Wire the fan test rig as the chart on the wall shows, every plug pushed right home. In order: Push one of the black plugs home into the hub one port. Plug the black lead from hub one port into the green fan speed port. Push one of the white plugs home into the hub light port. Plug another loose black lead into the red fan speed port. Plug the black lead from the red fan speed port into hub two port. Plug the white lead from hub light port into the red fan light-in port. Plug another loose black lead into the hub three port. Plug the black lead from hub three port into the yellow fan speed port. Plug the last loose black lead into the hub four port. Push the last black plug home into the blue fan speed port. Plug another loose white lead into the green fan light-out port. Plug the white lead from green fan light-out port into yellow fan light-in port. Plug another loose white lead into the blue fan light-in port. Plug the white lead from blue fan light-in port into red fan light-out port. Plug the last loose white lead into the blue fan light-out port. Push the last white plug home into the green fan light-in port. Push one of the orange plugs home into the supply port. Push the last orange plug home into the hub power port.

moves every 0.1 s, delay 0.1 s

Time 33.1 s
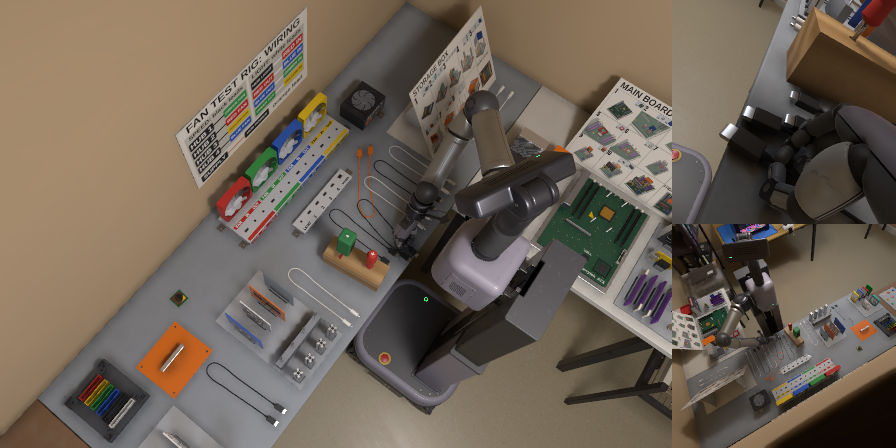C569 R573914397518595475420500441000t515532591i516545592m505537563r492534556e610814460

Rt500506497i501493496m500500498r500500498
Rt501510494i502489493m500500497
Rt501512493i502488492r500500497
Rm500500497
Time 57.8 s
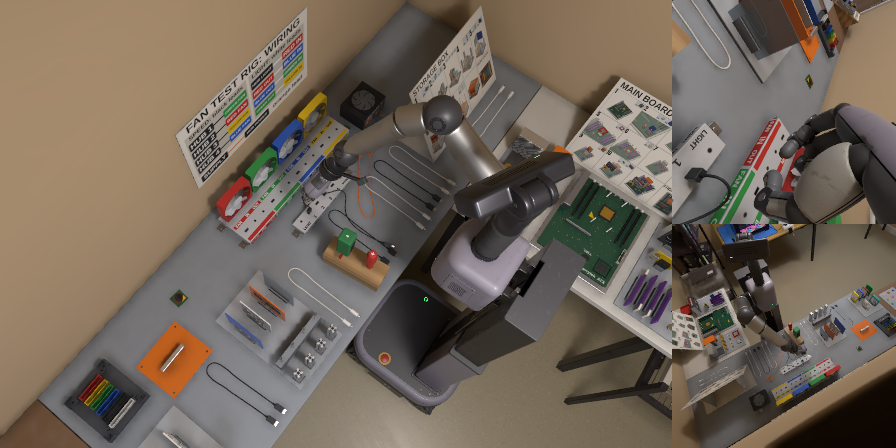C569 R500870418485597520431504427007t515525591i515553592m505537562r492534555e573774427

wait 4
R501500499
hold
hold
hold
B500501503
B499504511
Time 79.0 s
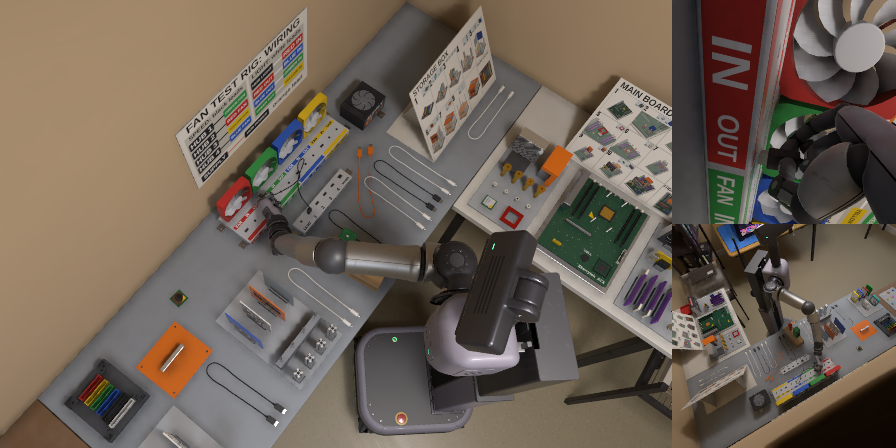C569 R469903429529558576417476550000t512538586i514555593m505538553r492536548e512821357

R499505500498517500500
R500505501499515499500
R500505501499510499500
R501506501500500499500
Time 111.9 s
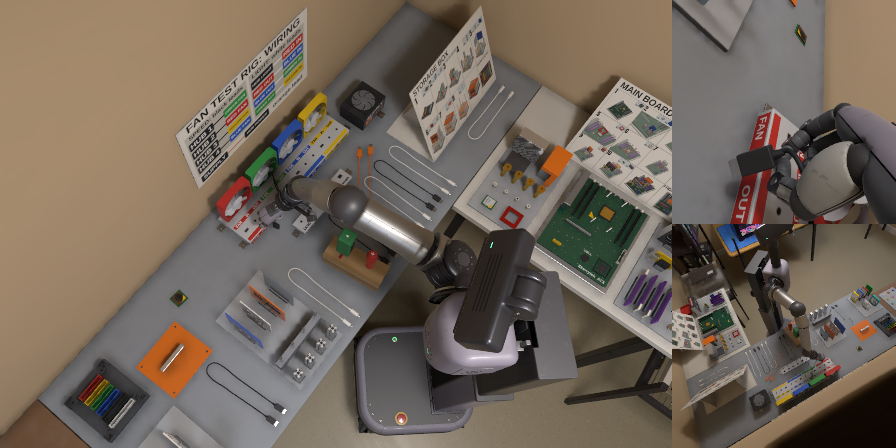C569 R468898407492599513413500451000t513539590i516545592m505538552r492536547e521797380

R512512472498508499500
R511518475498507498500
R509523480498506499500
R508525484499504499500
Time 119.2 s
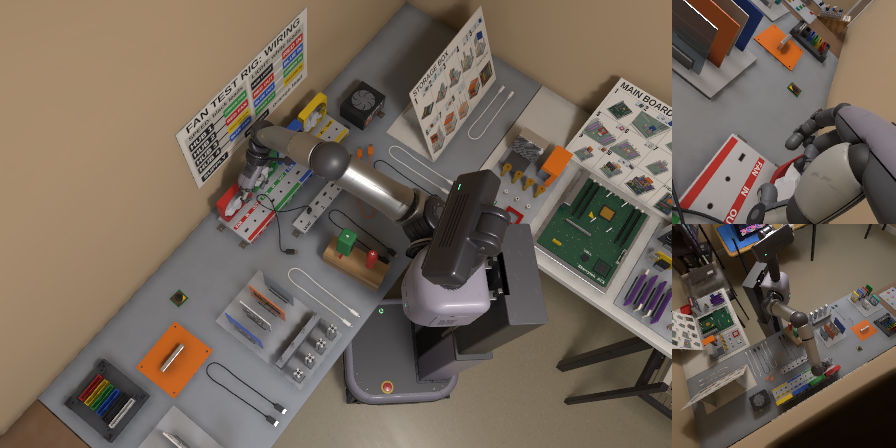C569 R459872418516598488437501422022t514515591i513564592m505536562r492534555e509786402

R519520455493473486500t500506498i501493498r500500499
R520523451493471485500t501515495i502486494m500500498r500500498
R522529450494469483500t500502500i500498501m500500501r500500501
R523535452495469483500t500502500i500497500m500500499r500500501
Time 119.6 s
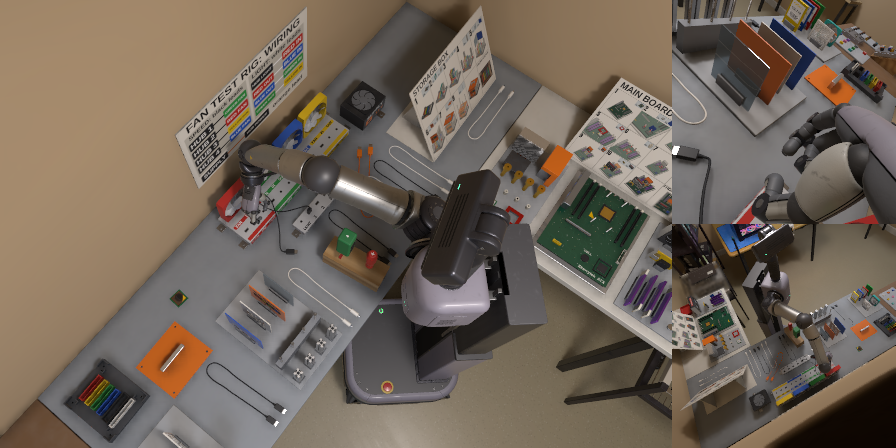C569 R465879403534593487464501407006t514526588i515552588m505537561r492534554e505794397

R523541460497473484500t501506499i501493499m500500498r500500498
R521545470498478487500t500497501i499503501m500500501r500500501
R517542481499484491500r500500501
R513534489500489494500t500493502m500500502
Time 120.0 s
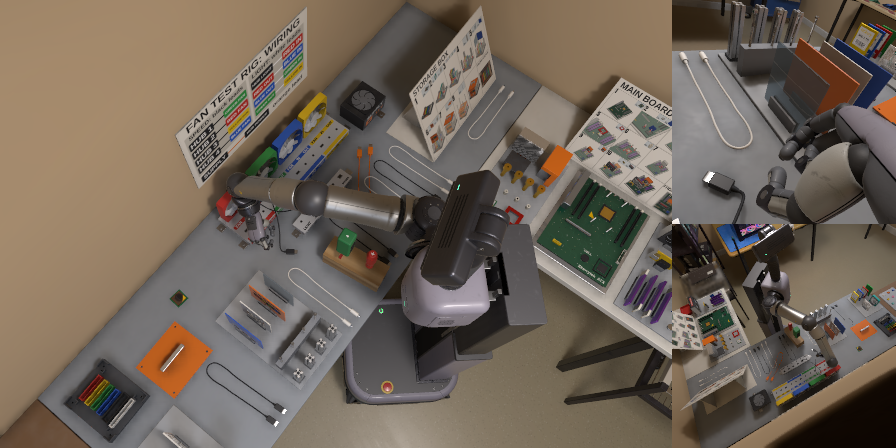C569 R472892391552585497494500400005t514526589i515552590m505537561r492534555e500809389

R509521494
R505510497
hold
hold
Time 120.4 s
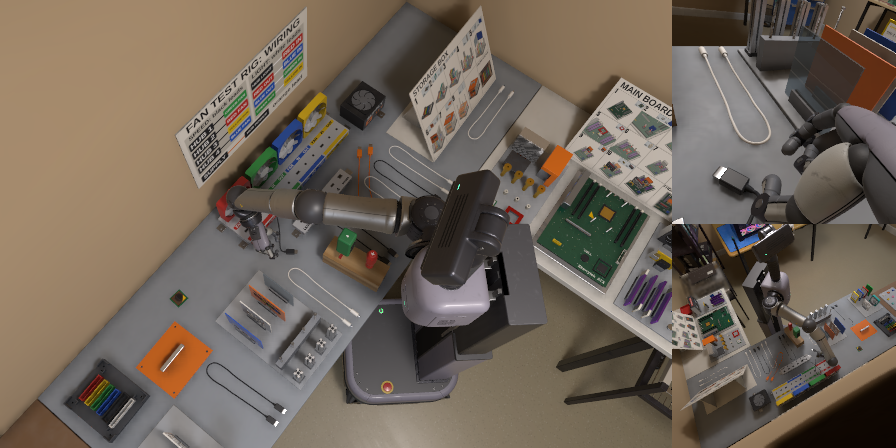C569 R475899389556583501501500400013t514522590i514557591m505537562r492534556e500819388

hold
R505506500
R510514500
R515522501
R517527501e502511505
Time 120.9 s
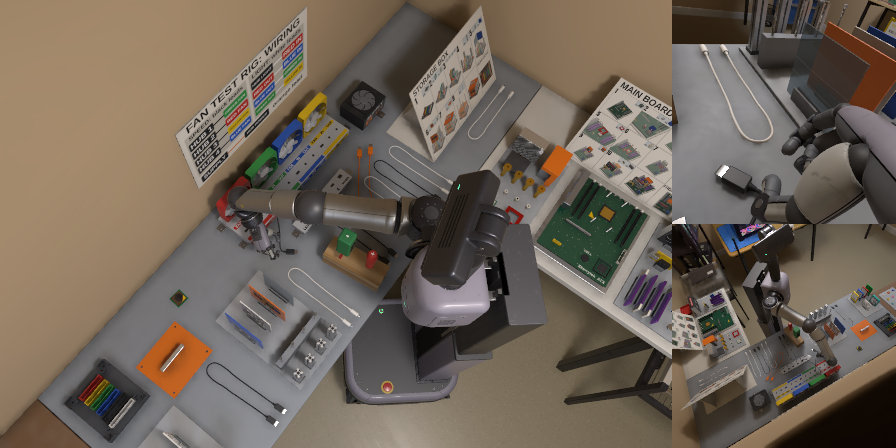C569 R476901389556583501501500400013t514521590i514557591m505537562r492534556e500820388

R516526501e502513504
R514523501e502513504
R510517500
R506512499
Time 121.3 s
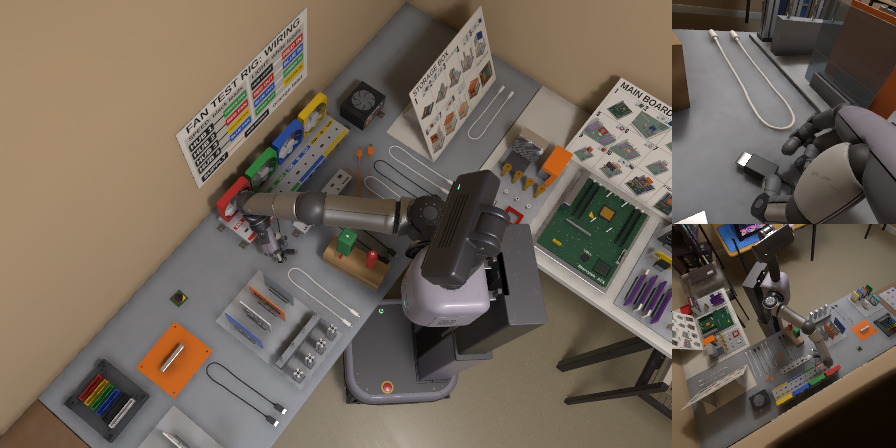C569 R481910389556583501501500400013t514521590i514557591m505537562r492534556e501824389

R503506499
hold
hold
Rt500504500i500496500
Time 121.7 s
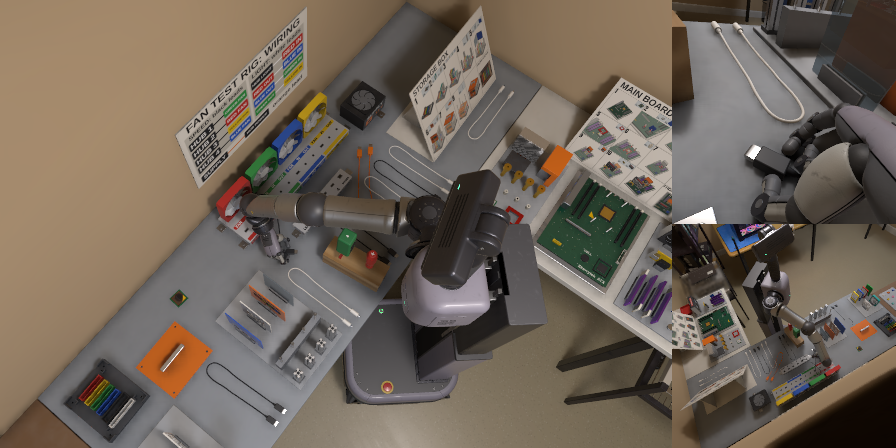C569 R482913389556583501501500400013t514521590i514557591m505537562r492534556e501826389

Rt500505500
Ri500496500
Ri500496500
Ri500496500
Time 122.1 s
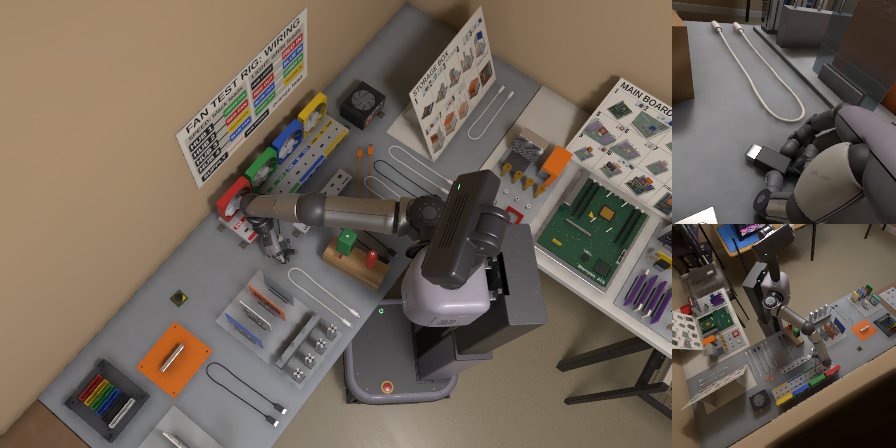C569 R482913389556583501501500400008t514525590i515554591m505537562r492534556e501826389

Rt500497500i500499500
Rt502512494i503488493m500500499r500500499
Rt504525484i506478483m500500497r500500497
Rt506532475i507473474
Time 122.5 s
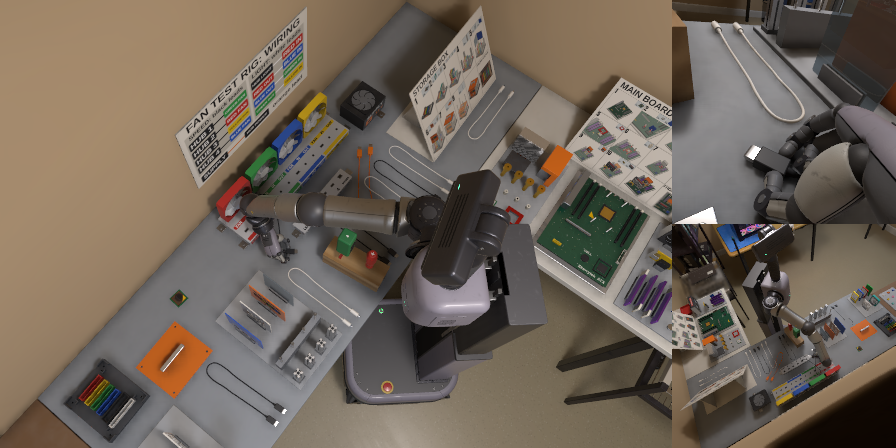C569 R482913389556583501501500400005t514526590i516551591m506537562r492534555e501826389

Rm500500497
Rt505531473i507472473m500500497r500500498
Rr500500498
R501500499t505531472i508470472m500500497r500500498
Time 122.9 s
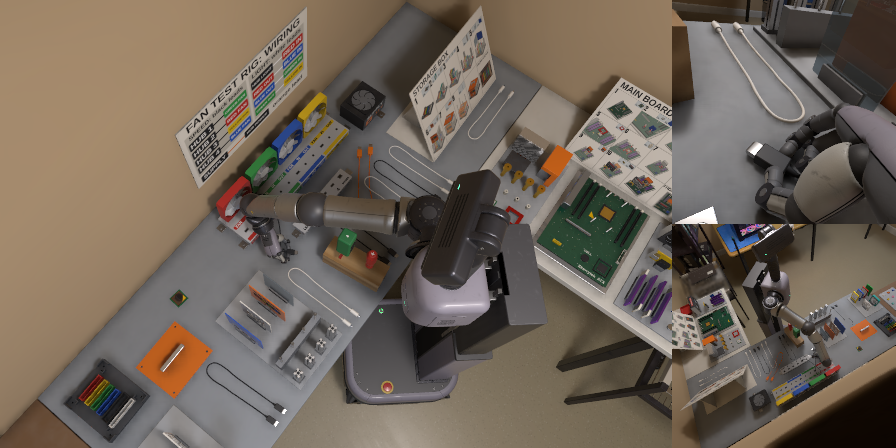C569 R482913389556583501501500400004t516528591i515552591m506537558r492534552e501826389

hold
Ri508468471m500500497r500500498
R501501500
hold
Rm500501498r500501498
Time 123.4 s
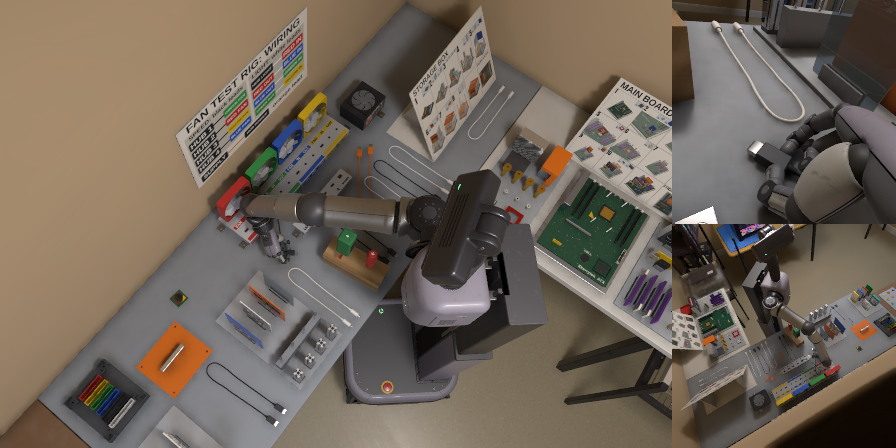C569 R482913389556583500501500400003t516530590i515554591m506537554r492534549e501826389

hold
R501501499
hold
Rr500501499
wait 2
R501490500500501503500
R501478502500503507500
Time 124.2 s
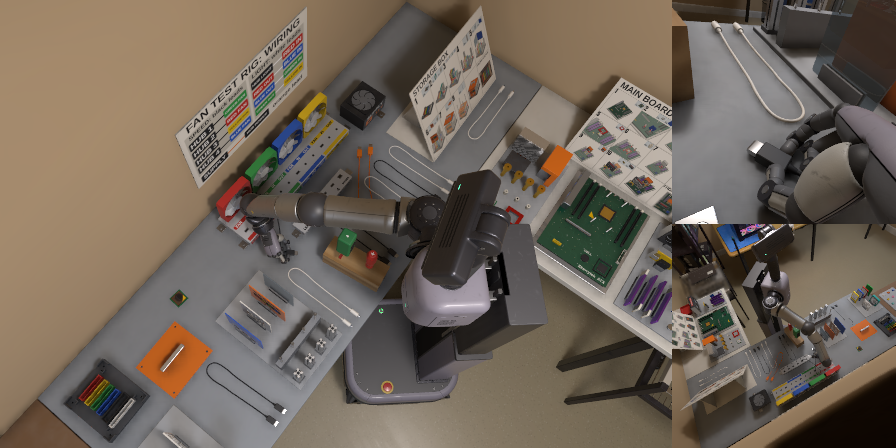C569 R482913389556583500501500400003t516530590i515554591m506538553r492536547e501827389

R500460504500505512500
R501446505500507515500
R501435506500508518500e509415502
R501430509500509521500e519413506
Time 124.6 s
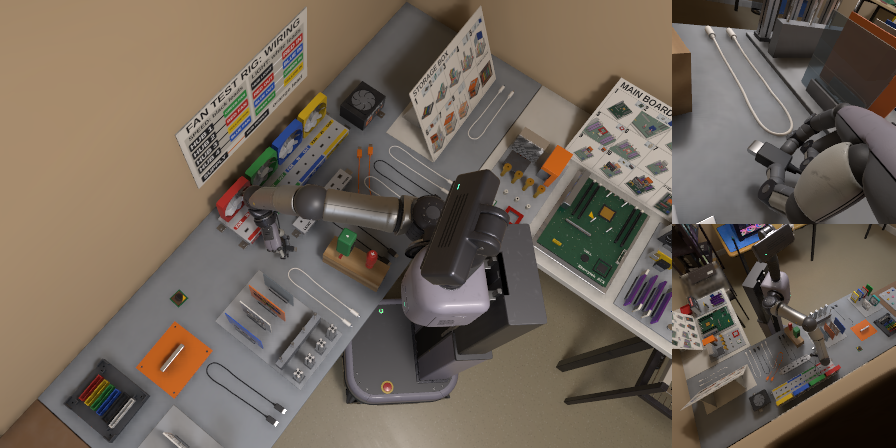C569 R482903390546589498496500400003t516531590i515554592m506538553r492536547e500810388

R500433514501510524500e527418511
R498442520502512528500
R495458526503513530500
R492473532504514531500
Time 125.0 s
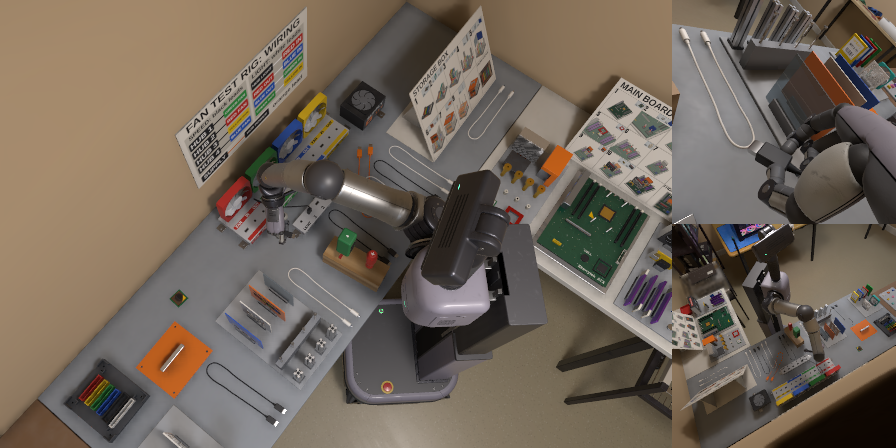C569 R480882395520598496485499401003t516531590i515554592m506538553r492536547e507782391

R490486536506514531500
R488494538507515531500
R488499538509515531500
R488501538510515530500
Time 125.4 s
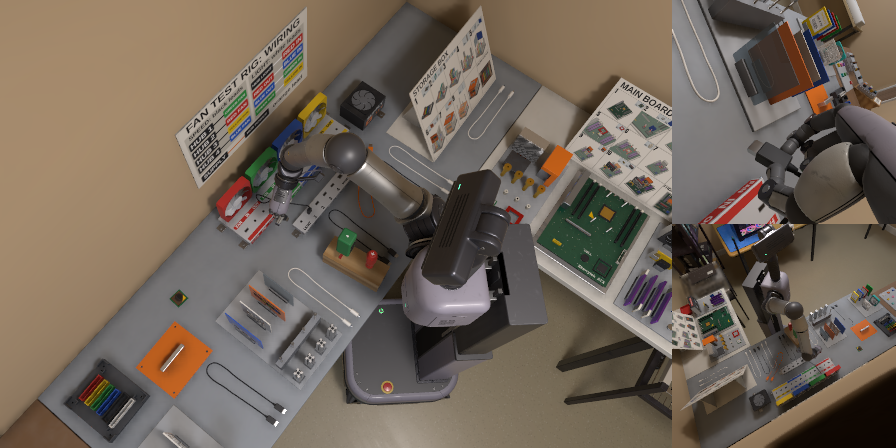C569 R476875407483599503469497405003t516531590i515554592m506538553r492536547e518771401

R489503537512514530500e537506557
R489506535513514529500e536515557
R490516531513514529500e527528553
R491525527514514527500
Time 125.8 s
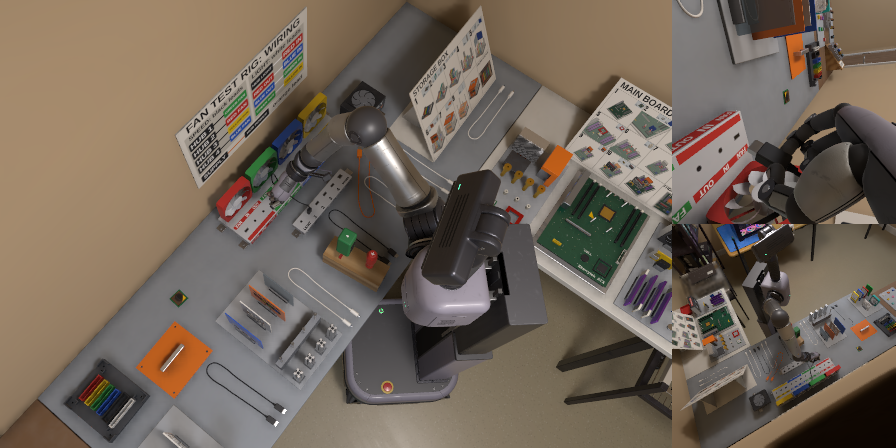C569 R471876421453586521454496411003t516531590i515554592m506538553r492536547e530772419

R493534522515514524500
R495538516514512521500
R497535511512510516500
R499528508509507511500
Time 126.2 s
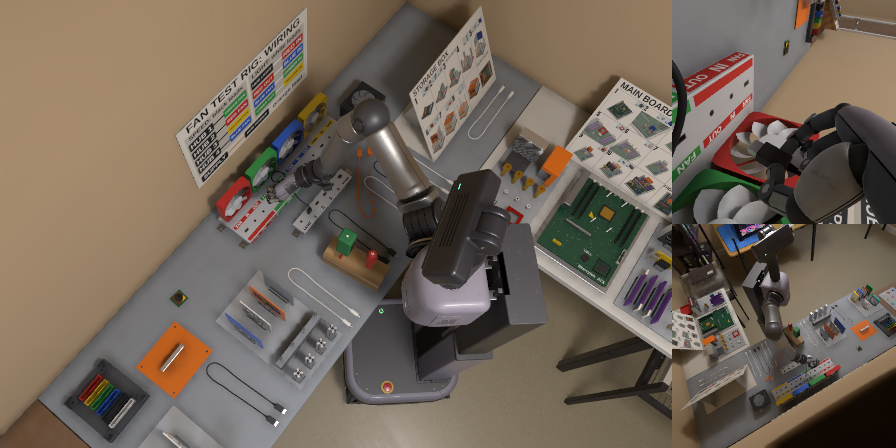C569 R468885429436565541442495418003t516531590i515555592m506538553r492536547e532786431

R500516504506505507500
R501507501503502503500
hold
hold
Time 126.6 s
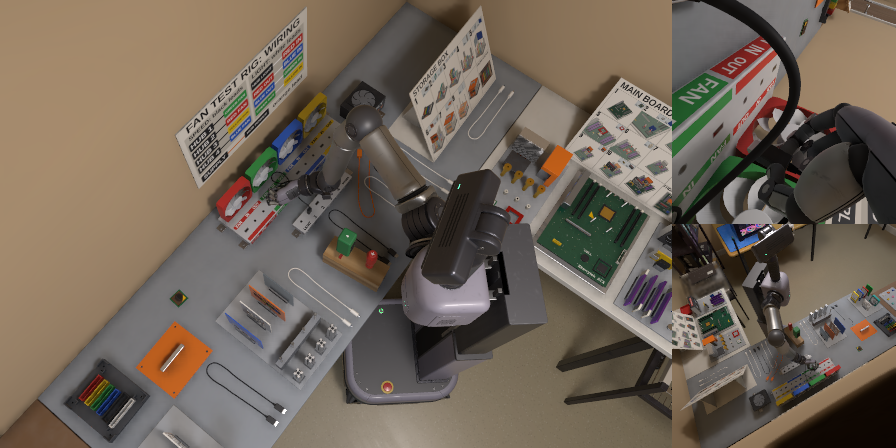C569 R468892431433555551437496422003t516531590i515555592m506538553r492536547e530795433

hold
hold
hold
R500500498
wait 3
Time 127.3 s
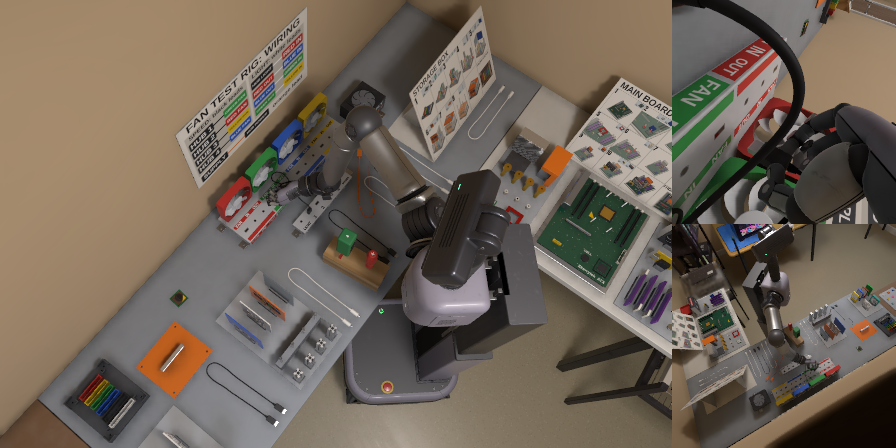C569 R468892431433555551437496422003t516531590i515555592m506538553r492536547e530796433

R500502499
R500506500
R501510500500499501500e500513504
R501512500e501514505
R501511500
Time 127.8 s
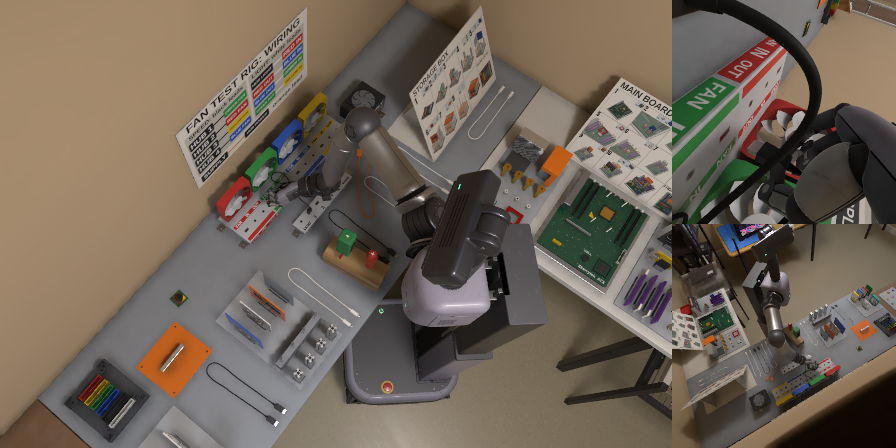C569 R468894431433555550438496422003t516531590i515555592m506538553r492536547e529798433

R501508499500499500500
R500505499
hold
hold
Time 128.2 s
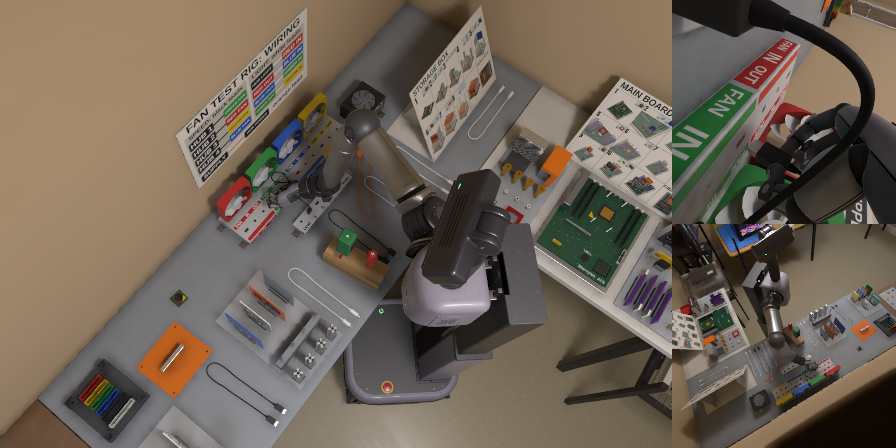C569 R468897431432554550439495421003t516531590i515555592m506538553r492536547e529801434

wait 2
R501500500500500499500
R502502500
R502503500
R501504500500500499500
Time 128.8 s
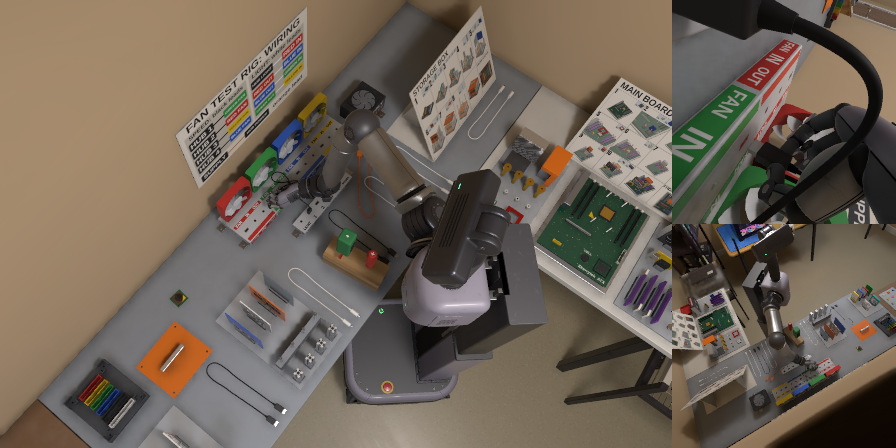C569 R468898431433555549439495421003t516531590i515555592m506538553r492536547e529801434

hold
R500502499
R499502499
hold
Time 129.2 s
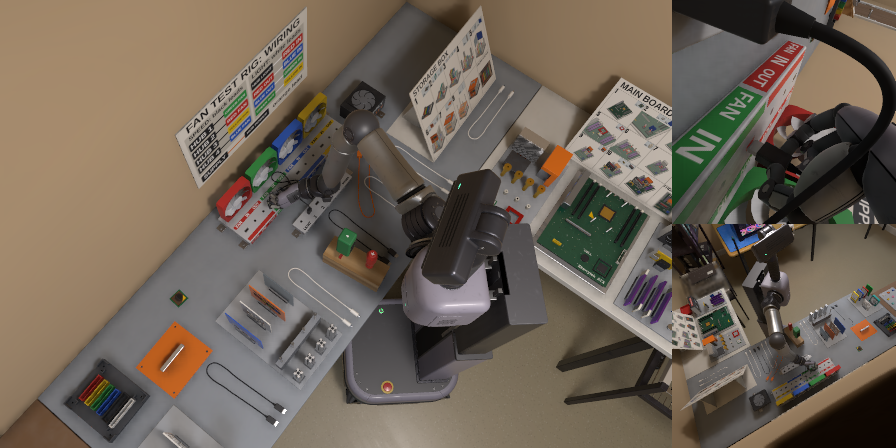C569 R468899432433555549439496421003t516531590i515555592m506538553r492536547e529802434

R499501499
R500501499
R500502499
hold
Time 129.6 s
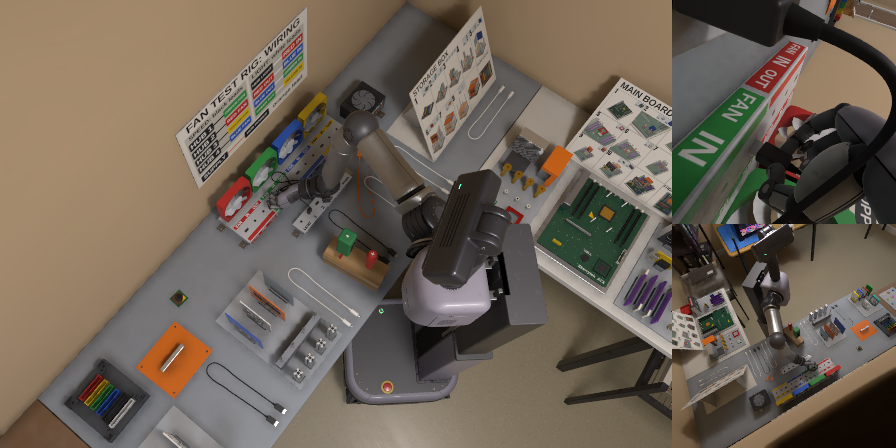C569 R468900431433555549439496421003t516531590i515555592m506538553r492536547e528803434

R500502499
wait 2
R501499500
R501497500
R501496499
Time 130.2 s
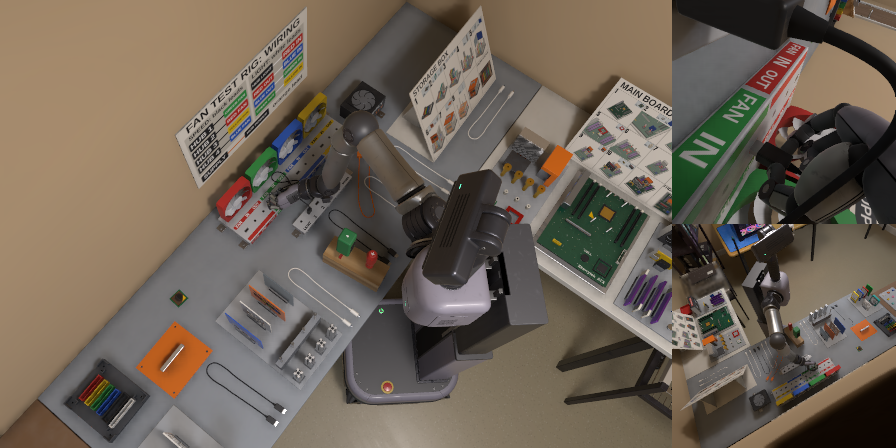C569 R468900431433555549439496421003t515531590i515555592m506538553r492536547e528803434

hold
R501498499
R501500499
R501501499
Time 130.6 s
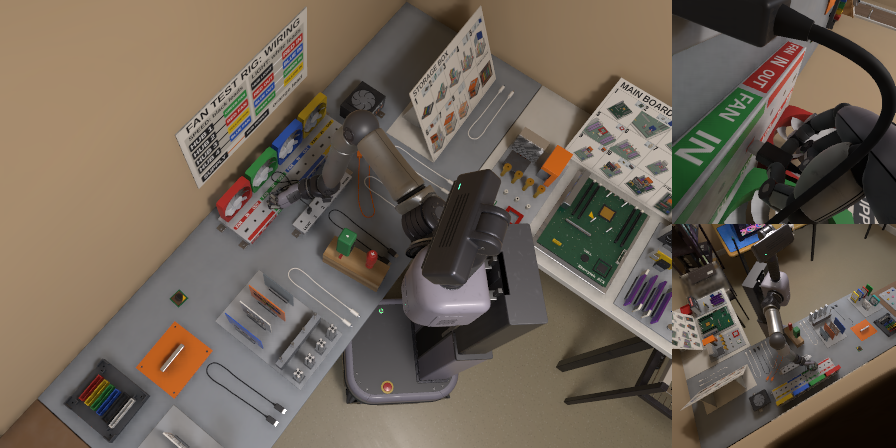C569 R468899431433556549439496421003t516531590i515555592m506538553r492536547e529802434

R501502499
R500502499
R500503499
hold
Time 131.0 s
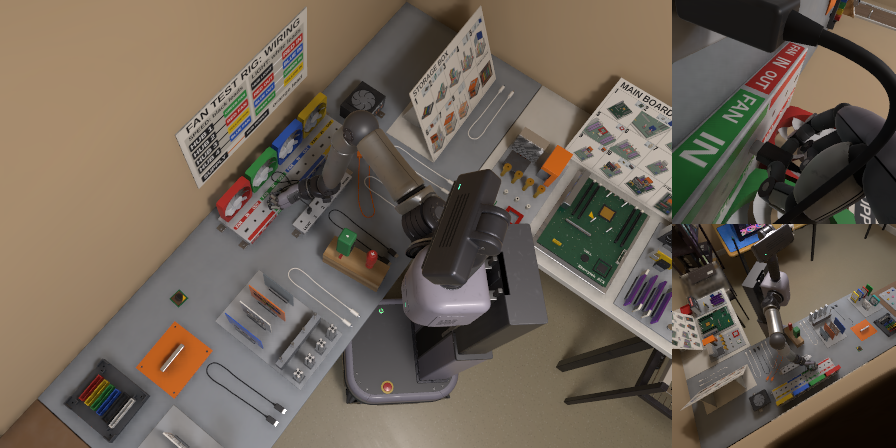C569 R468900431433555549439496421002t516532590i515556592m506538553r492536547e528803434

hold
hold
R500502499499500501500
R499502498498500501500
R499502498497500501500
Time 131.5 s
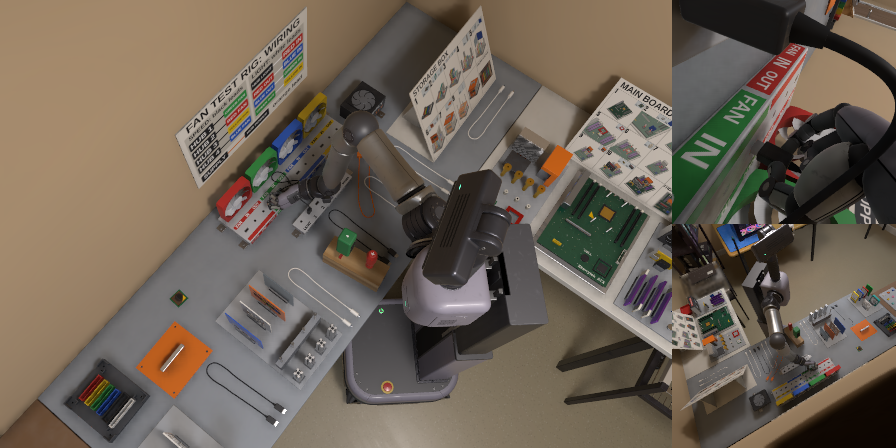C569 R468900431433555549439495421002t516532590i515556592m506538553r492536547e528803434

R498502498498499501500
R498504499498497502500
R499506499497497502500
R500507499497504502500t506527475i509465470
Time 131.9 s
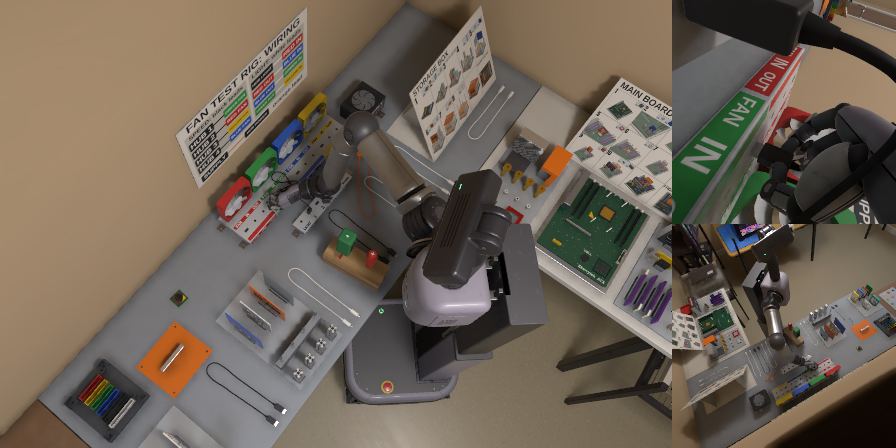C569 R467901431431555547440492420002t515533589i515556592m506538553r492536547e529804434

R500506499497510501500
R500506500498504501500e504509504
R500506501498494501500e503508503
R500507501e502506502
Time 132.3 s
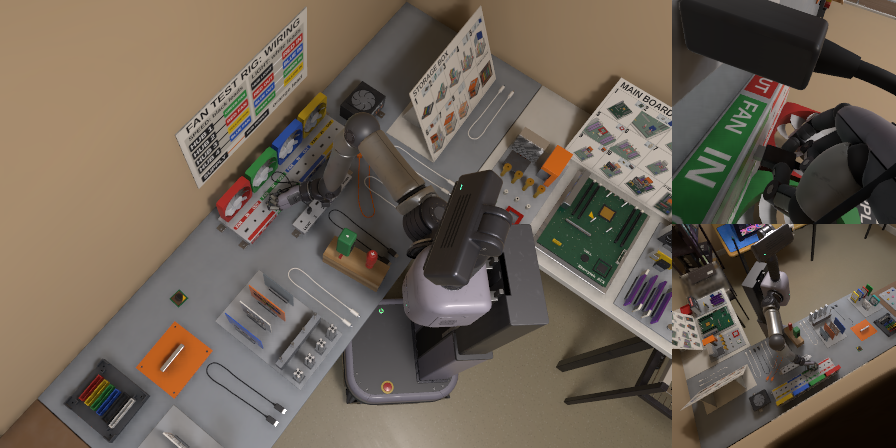C569 R468901431431555548437487424002t513533588i514557592m506538553r492536547e529807435

R500507501499497500500e501504501
R500506500500502499500t508525478i510464469
hold
hold
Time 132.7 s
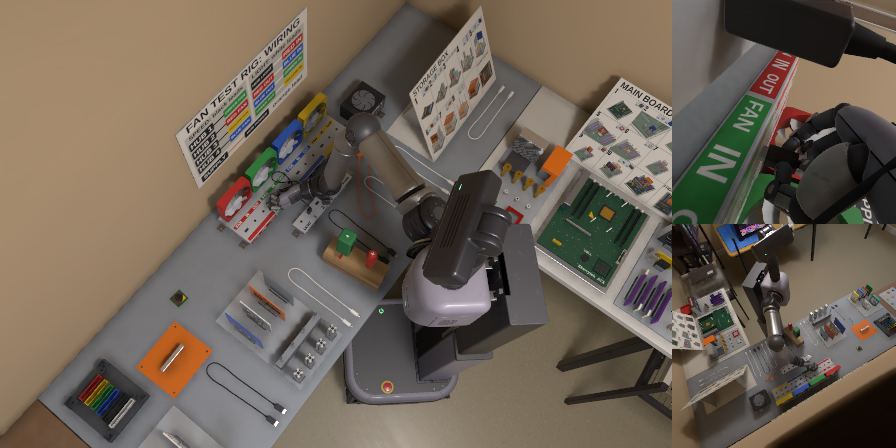C569 R468902431429555544440486421001t512534587i514558592m506538553r492536547e530808436

hold
hold
R499503500500496500500
R499504500500492500500
R500504500500490500500
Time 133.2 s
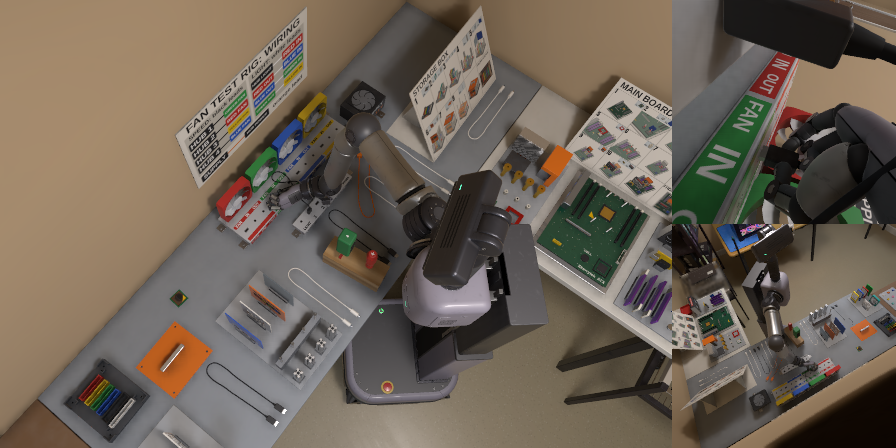C569 R467902431428555543441486420001t513534587i514558592m506538553r492536547e530808436

R500504500501492499500
R500505500501500499500
R500505499500508499500
R501505499500514499500
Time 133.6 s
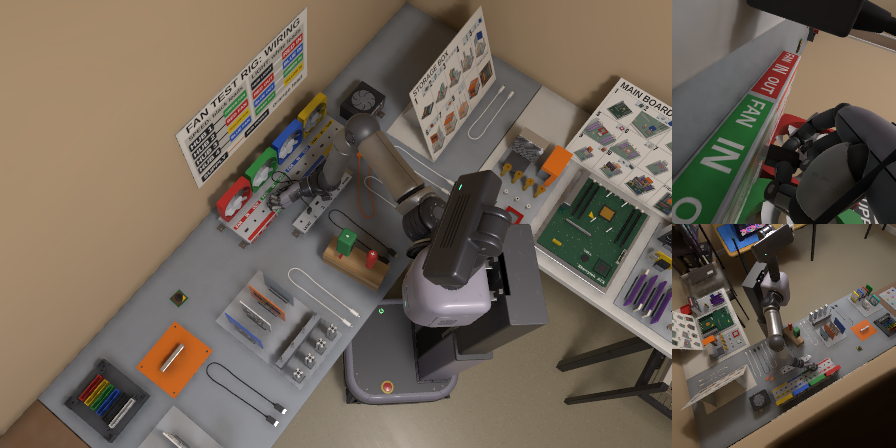C569 R467902431426554539446486417001t512534587i514558592m506538553r492536547e530808436

R501505499500516499500
R501505499500514499500
R500505499500510499500
R500505500500500499500e502504502
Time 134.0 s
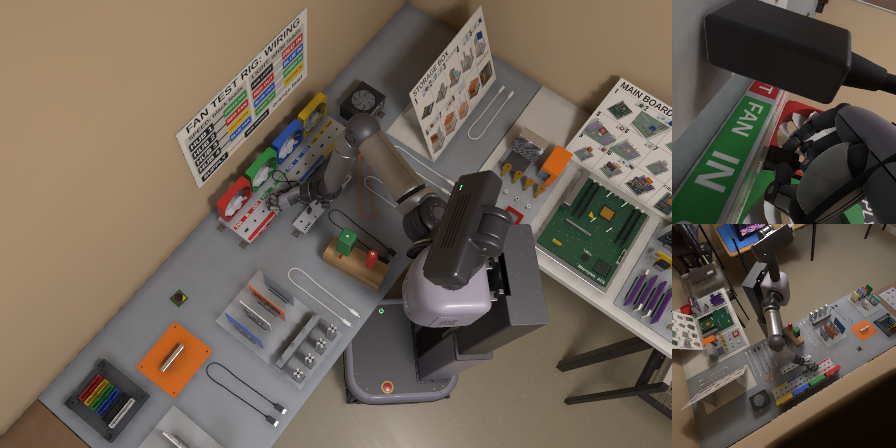C569 R468902431433555550434486426002t512534588i514558592m506538553r492536547e530808436

R500505501501492499500
R500505501500490499500
hold
hold
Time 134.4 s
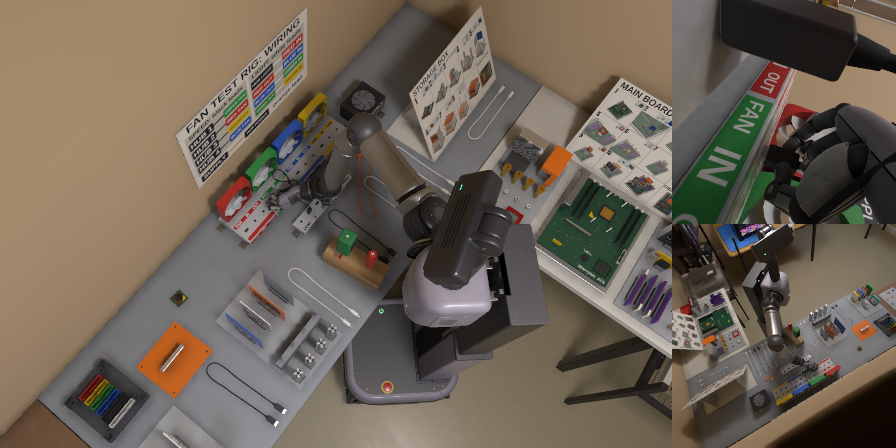C569 R468902431430554546439486422002t512534587i514558592m506538553r492536547e531809436

hold
hold
R500505500500497498500
R500505500499496496500
R500506500498501494500
